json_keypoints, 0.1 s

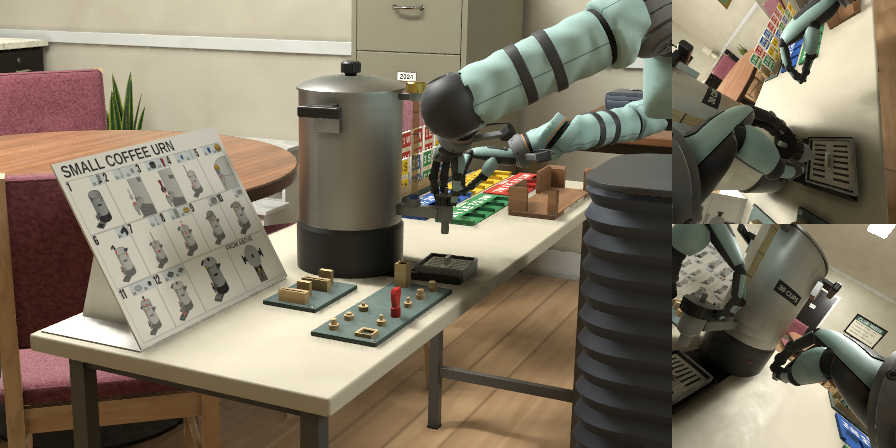R 451 -93 132, 38 38 -84, 86 18 48, 0, tips 11 37 105, 21 40 102, 2 41 103. L 427 43 147, -1 1 -100, -75 67 1, 41, tips 12 -13 105, 20 -66 105, 5 -67 105. Base. Camera -286 1744 548, 47 -85 -24, -88 -48 0
{"right": {"points": [404.8, -138.6, 233.2, 442.4, -95.3, 127.2, 459.6, -91.6, 136.7], "thumb": [10.8, 36.9, 104.6], "index": [20.6, 39.6, 101.9], "middle": [2.3, 41.4, 103.2]}, "left": {"points": [428.2, 41.9, 266.6, 404.2, 62.9, 147.0, 449.9, 22.3, 146.3], "thumb": [11.7, -12.5, 104.6], "index": [20.2, -65.9, 104.9], "middle": [5.0, -66.6, 104.9]}, "base": [0.0, 0.0, 0.000]}

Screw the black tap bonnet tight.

{"right": {"points": [405.2, -139.0, 232.9, 442.8, -95.7, 127.0, 460.0, -92.1, 136.5], "thumb": [10.7, 35.6, 104.3], "index": [21.0, 39.4, 101.1], "middle": [2.8, 41.0, 102.8]}, "left": {"points": [429.3, 41.0, 267.2, 398.8, 49.4, 147.4, 458.4, 34.3, 146.9], "thumb": [12.1, -11.9, 104.6], "index": [20.2, -65.9, 104.8], "middle": [5.0, -65.8, 104.8]}}
